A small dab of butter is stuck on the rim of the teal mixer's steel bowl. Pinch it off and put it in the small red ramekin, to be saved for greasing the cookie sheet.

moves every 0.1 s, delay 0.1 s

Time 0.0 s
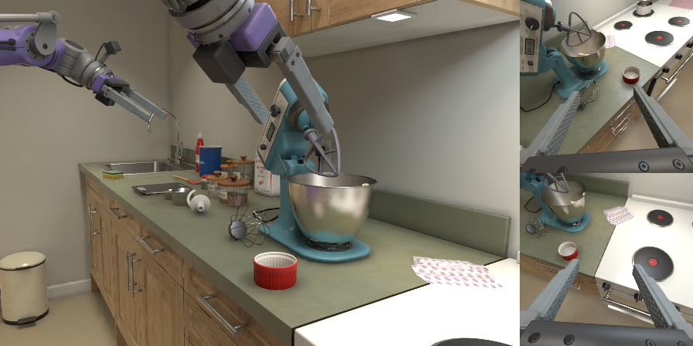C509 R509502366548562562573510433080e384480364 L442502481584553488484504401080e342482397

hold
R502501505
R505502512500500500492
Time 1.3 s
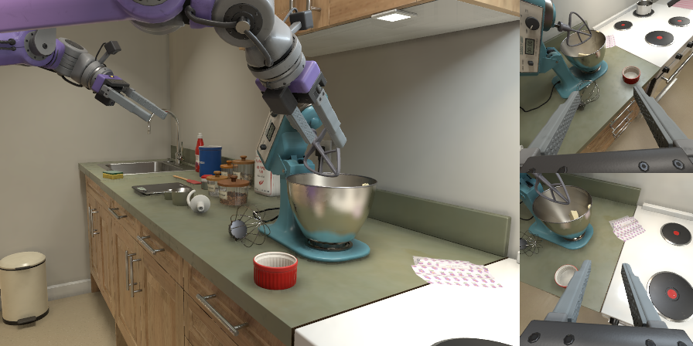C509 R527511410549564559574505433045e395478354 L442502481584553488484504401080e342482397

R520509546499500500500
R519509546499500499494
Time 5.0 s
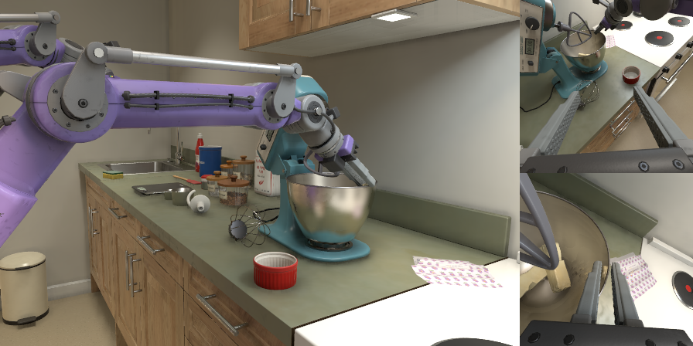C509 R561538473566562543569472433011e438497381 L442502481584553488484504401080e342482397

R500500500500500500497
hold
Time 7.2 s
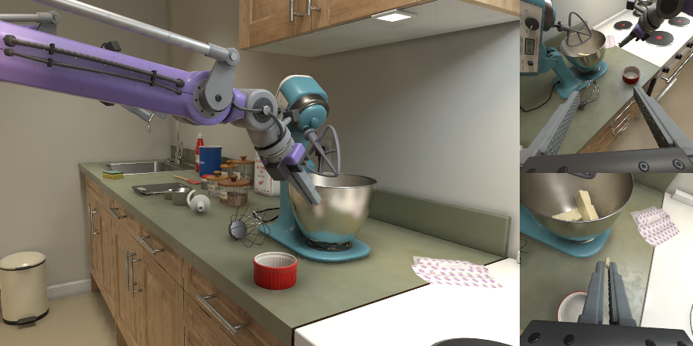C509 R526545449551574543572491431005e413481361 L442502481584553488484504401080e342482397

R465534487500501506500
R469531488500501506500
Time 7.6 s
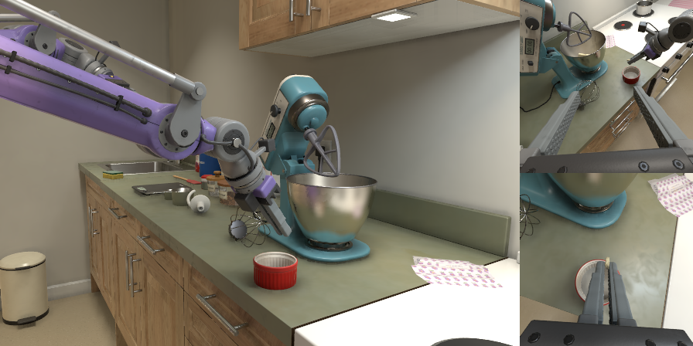C509 R510561443545578544572498430005e405479355 L442502481584553488484504401080e342482397

R489511495
R495506498500500501500
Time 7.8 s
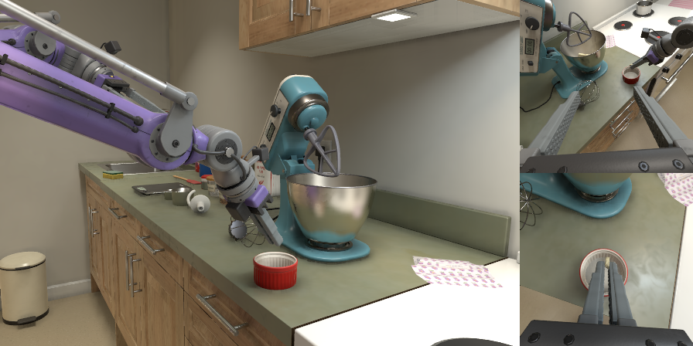C509 R508563442544579544572499430005e404478354 L442502481584553488484504401080e342482397

hold
hold
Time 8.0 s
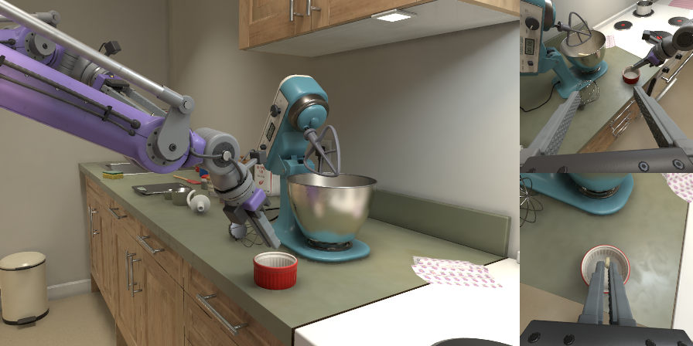C509 R507564442543579544572500430005e404478354 L442502481584553488484504401080e342482397

hold
R502508501
R503516503
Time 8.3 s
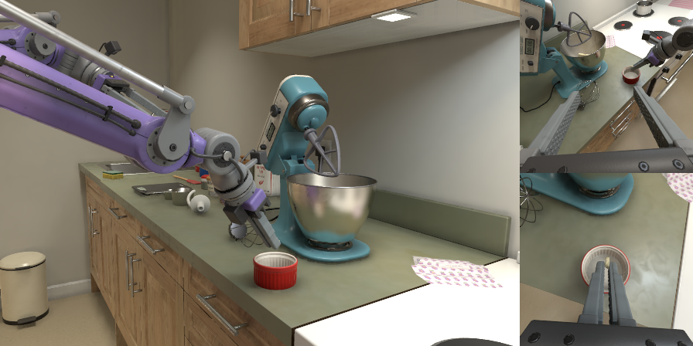C509 R507564442543579544572500430005e404478354 L442502481584553488484504401080e342482397

R505521505
R505523505
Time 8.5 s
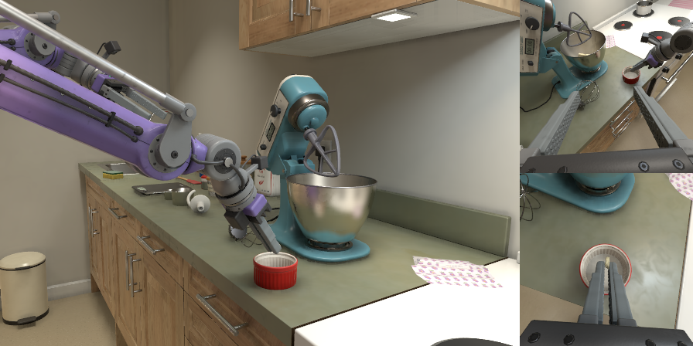C509 R508568443543579544572500430005e408479357 L442502481584553488484504401080e342482397

R503521503
R502517502
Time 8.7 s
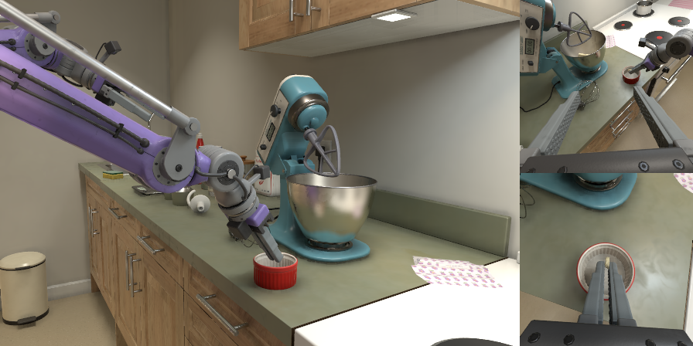C509 R509574444543579544572500430005e410480359 L442502481584553488484504401080e342482397

R501513501
R501510501
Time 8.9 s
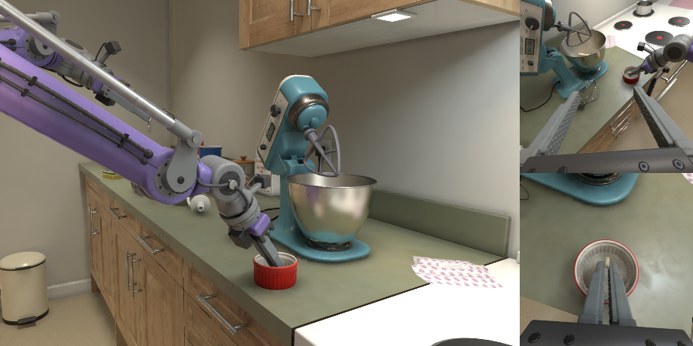C509 R510577444543579544572500430005e412480361 L442502481584553488484504401080e342482397

R501506501
hold
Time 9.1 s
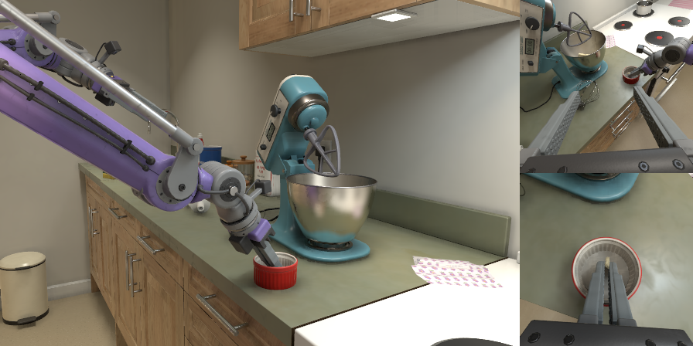C509 R510579444543579544572500430005e413480361 L442502481584553488484504401080e342482397

hold
hold
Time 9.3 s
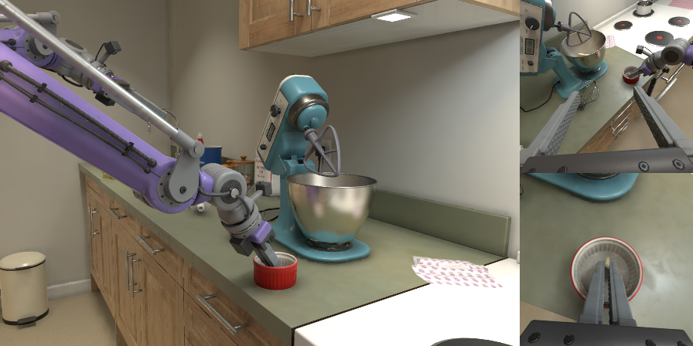C509 R510579444543579544572500430005e413481361 L442502481584553488484504401080e342482397

R500500500500500500517
hold
hold
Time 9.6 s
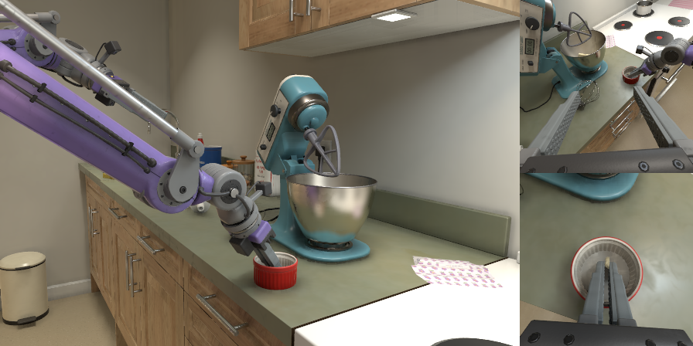C509 R510579444543579544572500430011e413481361 L442502481584553488484504401080e342482397

hold
R499495499
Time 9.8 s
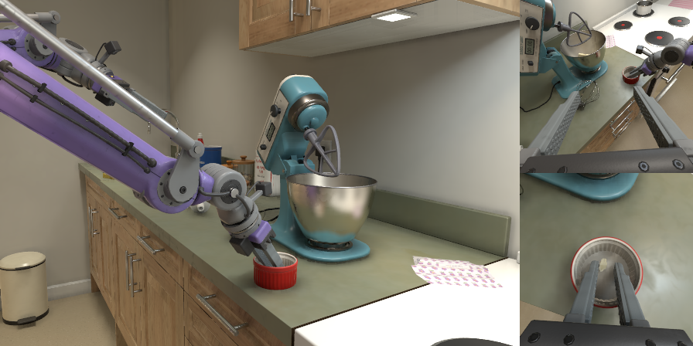C509 R510579444543579544572500430022e413481361 L442502481584553488484504401080e342482397

R497487497
R495479495
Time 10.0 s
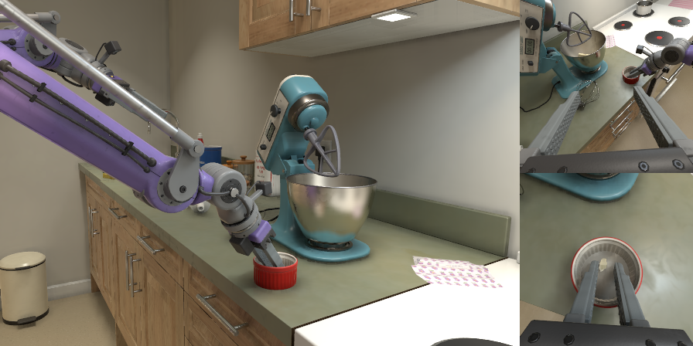C509 R510577444543579544572500430022e411480360 L442502481584553488484504401080e342482397

R493472493
R491466491500500500540
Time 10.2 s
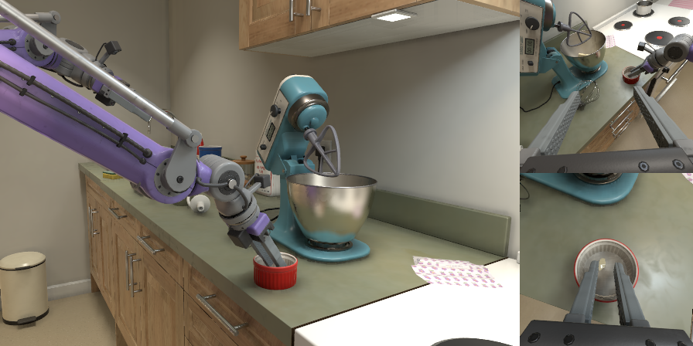C509 R509574443543579544572500430022e410479359 L442502481584553488484504401080e342482397

R489463489500500500540
R488464488501500500540
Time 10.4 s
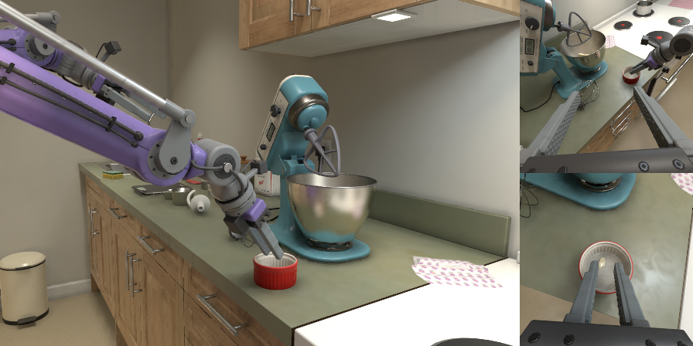C509 R506564441543579544572500430034e402478353 L442502481584553488484504401080e342482397

R488469488501500500539
R491476490
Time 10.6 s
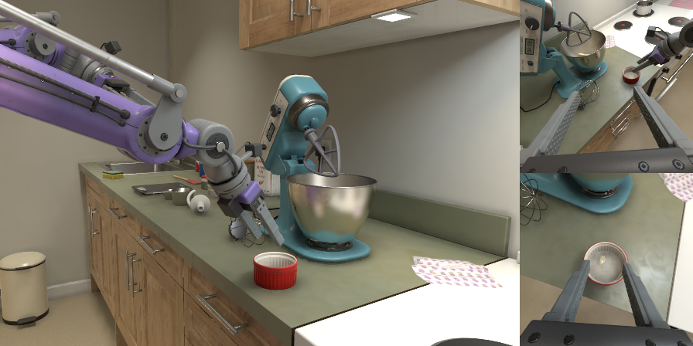C509 R504558439543579544572500430055e399478350 L442502481584553488484504401080e342482397

R494484494
R497491497
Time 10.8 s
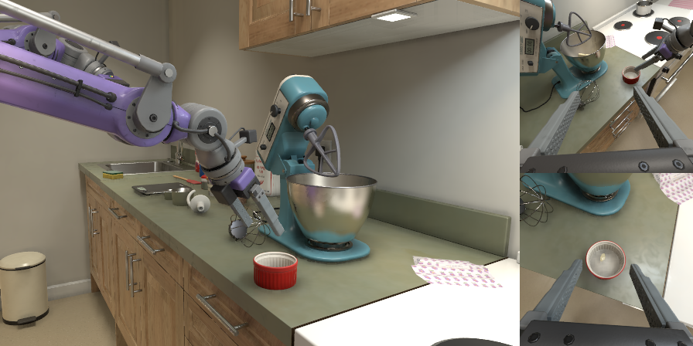C509 R502552436543579544572500430080e394478347 L441502481584553488484504401080e342482397

hold
hold
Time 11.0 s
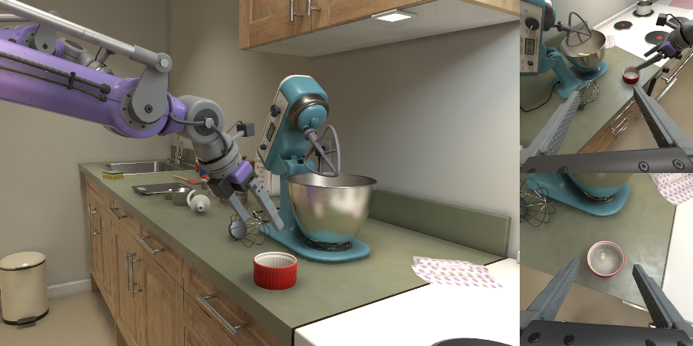C509 R501550435543579544572500430080e394478346 L442502481584553488484504401080e342482397

hold
hold
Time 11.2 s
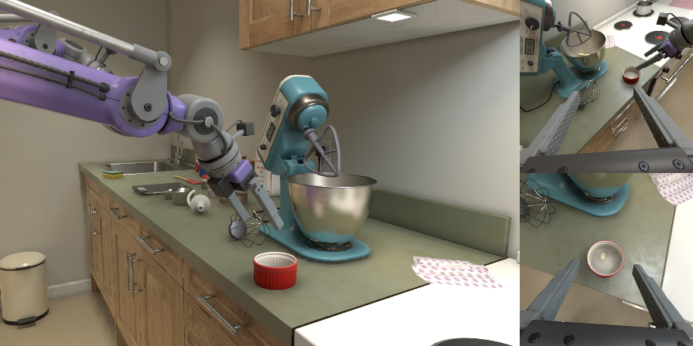C509 R501550435543579544572500430080e394478346 L442502481584553488484504401080e342482397

hold
hold
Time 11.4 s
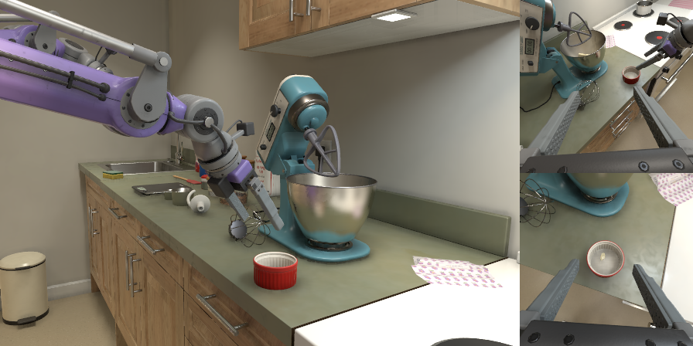C509 R501550435543579544572500430080e394478346 L442502481584553488484504401080e342482397

hold
hold
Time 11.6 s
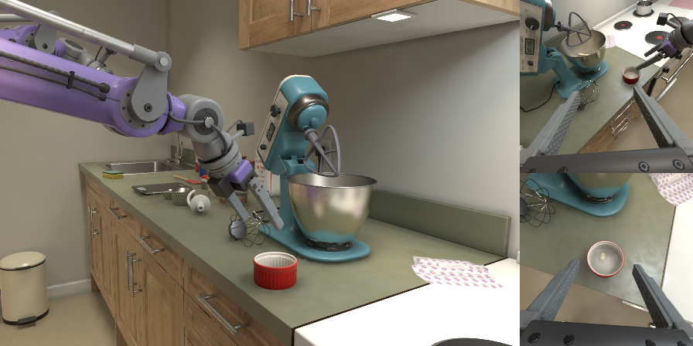C509 R501550435543579544572500430080e394478346 L442502481584553488484504401080e342482397

hold
hold
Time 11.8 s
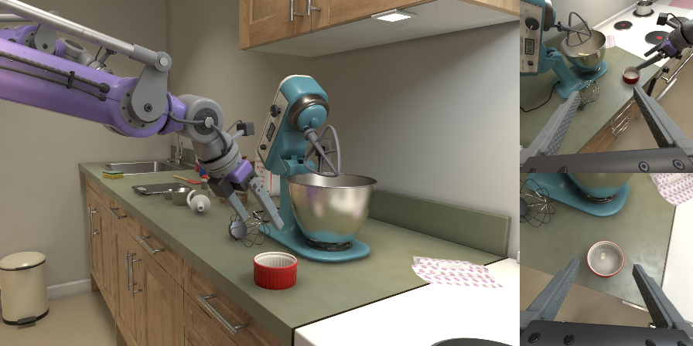C509 R501550435543579544572500430080e394478346 L442502481584553488484504401080e342482397

done
